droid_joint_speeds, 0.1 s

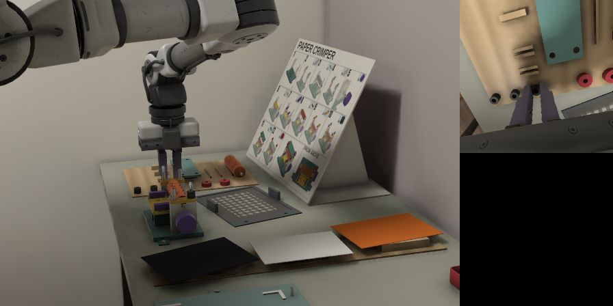R joints -17 94 -111 98 -89 68 18, 468 458 741, -1 0 -100, 99 11 -1, 13. Torso joints 604. Base. Camera 429 -958 1191, 10 96 -27, 99 -12 -3

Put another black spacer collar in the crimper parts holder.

[0.00, 0.00, 0.00, 0.00, 0.00, 0.00, 0.00, 0.91, 0.000, 0.000, 0.000, 0.00]
